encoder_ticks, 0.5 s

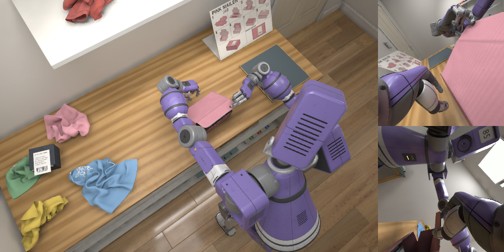R joints 60 35 -22 89 131 -90 -103, 444 -85 1023, 8 83 -55, -60 48 64, 17, tips 17 24 125, 15 69 126, 6 44 74, -10 40 66. L joints 99 4 -44 23 -92 87 103, 617 20 929, -12 -14 -98, -1 99 -14, 13, tips 15 -27 125, 15 -67 126, 6 -44 74, -10 -40 66. Torso joints 433. Base. Camera 28 446 2212, 33 -23 -92, -53 -85 2
2731,2448,1793,3062,3538,1027,874,17,17,24,125,15,69,126,6,44,74,-10,40,66,3174,2090,1549,2308,1003,3033,3221,13,15,-27,125,15,-67,126,6,-44,74,-10,-40,66,433,0,0,2048

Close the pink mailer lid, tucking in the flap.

2668,2457,1844,3153,3434,1035,648,2,10,29,123,16,65,125,6,43,73,-10,40,66,3158,2043,1539,2269,998,2986,3205,13,15,-27,125,15,-67,126,6,-44,75,-10,-40,66,433,0,0,2048
